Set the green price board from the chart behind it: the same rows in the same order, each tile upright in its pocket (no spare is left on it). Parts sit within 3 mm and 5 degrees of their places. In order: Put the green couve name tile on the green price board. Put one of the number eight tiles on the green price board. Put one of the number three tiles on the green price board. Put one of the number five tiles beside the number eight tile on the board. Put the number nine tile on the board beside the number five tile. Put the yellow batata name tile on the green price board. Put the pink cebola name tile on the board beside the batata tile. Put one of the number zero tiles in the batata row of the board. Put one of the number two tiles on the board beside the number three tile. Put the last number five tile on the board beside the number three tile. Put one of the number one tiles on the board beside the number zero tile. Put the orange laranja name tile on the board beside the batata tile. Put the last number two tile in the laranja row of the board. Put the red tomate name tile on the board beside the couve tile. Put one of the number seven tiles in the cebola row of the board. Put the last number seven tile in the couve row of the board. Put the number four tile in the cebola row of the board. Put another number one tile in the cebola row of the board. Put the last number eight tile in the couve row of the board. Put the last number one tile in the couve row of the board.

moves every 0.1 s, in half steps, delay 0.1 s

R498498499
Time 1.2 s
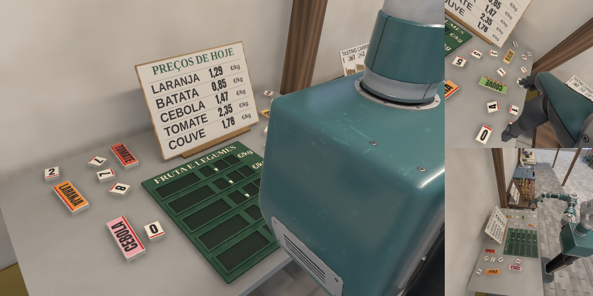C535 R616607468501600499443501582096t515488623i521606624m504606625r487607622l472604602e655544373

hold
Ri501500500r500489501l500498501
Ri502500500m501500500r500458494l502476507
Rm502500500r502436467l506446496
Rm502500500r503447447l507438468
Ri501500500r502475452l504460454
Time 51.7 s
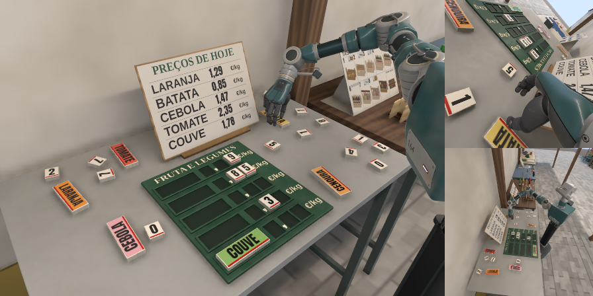C535 R555649518500600499433499426054t515512624i524581625m506581625r490540566l479539559e634565507

R518516561502534499500
R509518537500520500500
R504514513500510500500
hold
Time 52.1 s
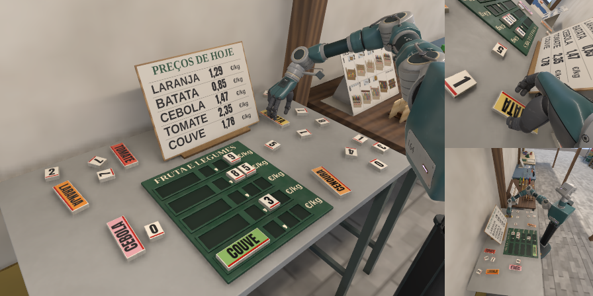C535 R557653528500600499421499439054t515512624i524581625m506581625r490540566l479539559e635566507

R501498496502500499500
hold
R501498498
R501500498
R502506499
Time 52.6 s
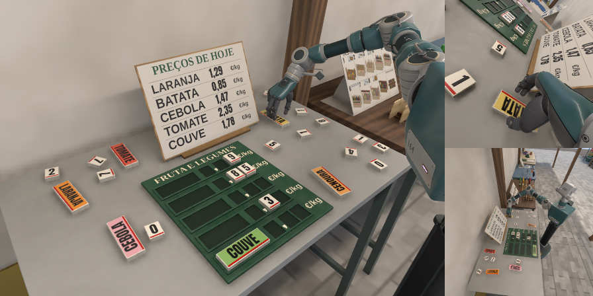C535 R557652528500600500421500439054t515512624i524581625m506581625r490540566l479539559e635565507

R502512499
R502520499
R502524499t500503500i500497500m500497500
R500520500t500505500i500495500m500495500
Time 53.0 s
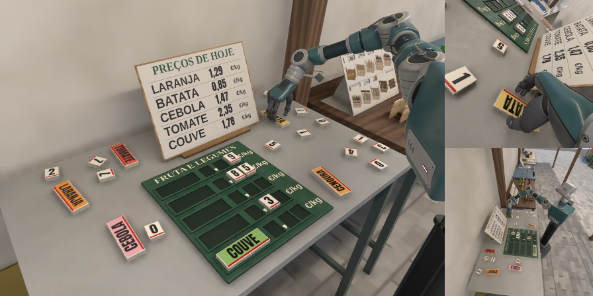C535 R558656528500600500421500439054t515512624i524581625m506581625r490540566l479539559e633566507

R499512498m500495500
R501504496t500505500i500495500m500495500
Rt500504500i500496500m500496500
Rt500503500i500499500m500499500
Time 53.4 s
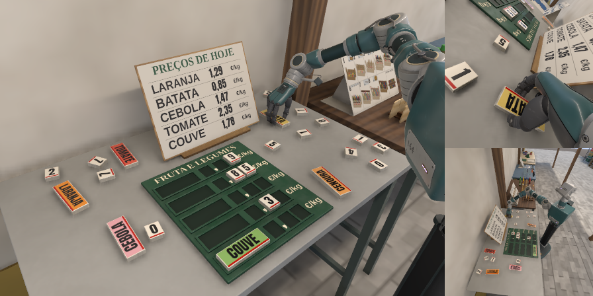C535 R558658528500600500421500439044t515517625i524575625m506576626r490540566l479539559e632567508

Rt500508499i500497500m500497499r500500498l500500499
R501494498t501514497i499495499m500494498r500500497l501500497
R501474498t501514497i499494499
R501452496t501515497i499491498m500491498r500500497
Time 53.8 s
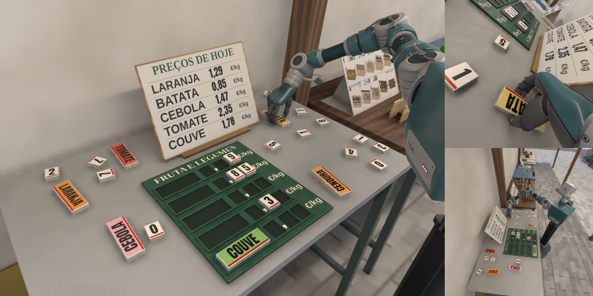C535 R558657528500600500421500439042t515519624i523575625m506575625r490540563l479539557e633566507

R509446487r500500497l501500498
R518454476l500500498
R528468452r500500497l500500498
R533482428l500500498
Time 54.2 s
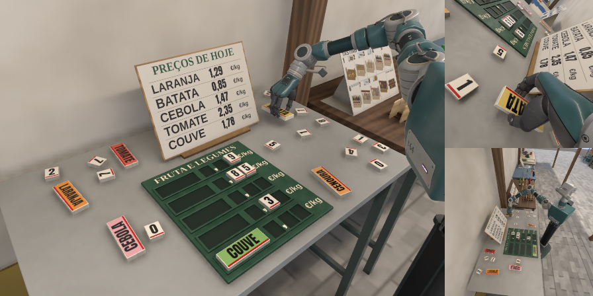C535 R561648523500600500421500439041t515518624i523574625m507574625r491540560l479539555e641562505

R526490396i500493499r500501497l500501498
R510496374
R480498362498496501500
R451498364498492501500r499501499l500501499
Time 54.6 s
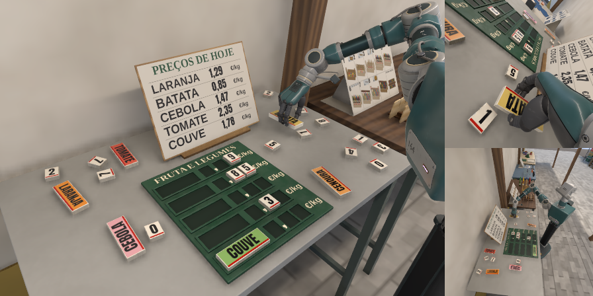C535 R563647500500600500421500439041t515518624i524574625m507574625r491541557l479540553e647557502

R424498372498480501500
R410498381500470500500
R400498388500460500500t501514498m499492498r500501499l500501499
R397498391500454500500
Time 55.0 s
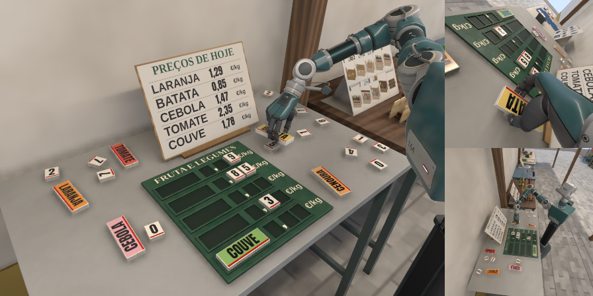C535 R545647475501600500435500424041t515518624i524574625m507574625r490542557l478541552e631564508

R392498397501448502500
R391498399501444502500
R389498400501442502500e339572477
R391496399501438502500t501514498m500493498r500501500e331558457
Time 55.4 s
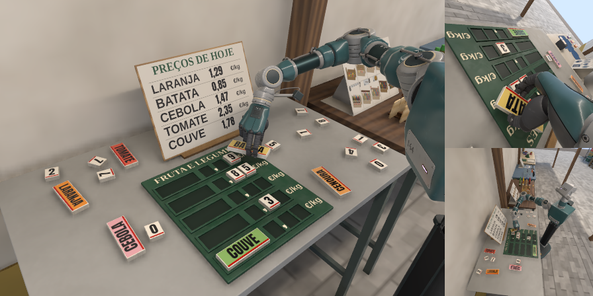C535 R522647455500600500468500405041t515518624i524574625m506574625r490542556l478542551e600582507

R391496399501432502500i499494499
R394498398500428500500t501513498
R398500397502424501500m500494498
R405500399502424501500
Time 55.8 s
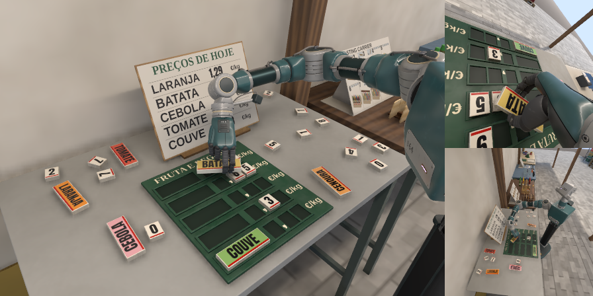C535 R499647435500600500519499402041t516518624i524574625m506574625r490543556l478542551e565591490

R425506410502430501500e371502367
R445510427501442502500e402494381
R467516451501460502500
R483518472501476502500t501514498m499493498
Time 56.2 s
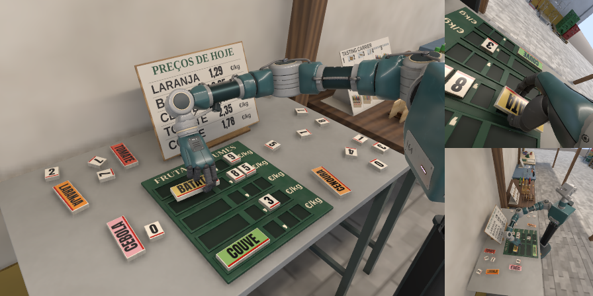C535 R486649419500600499557499418042t515518624i524574625m507574625r490543556l478542551e544591466

R496512487502488501500
R500504494
hold
hold
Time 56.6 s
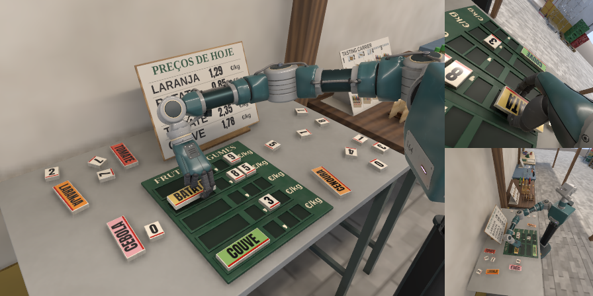C535 R486651418500600500562500421041t516518624i523574625m506574625r490543556l478542551e542591462

R503504497500498500500
R504510499
R504516499500498500500
R501516498t500511499i500495500m500495499
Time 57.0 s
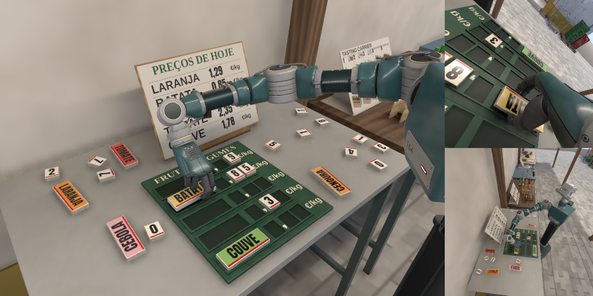C535 R486653418500600500563500422041t516518624i523574625m506574625r490543556l478542551e542592462

R501514498t500504500i500498500m500498500
R501510498t500499500i500501500m500501500
Rt500499500m500501500
Rt500498500i500502500m500502500
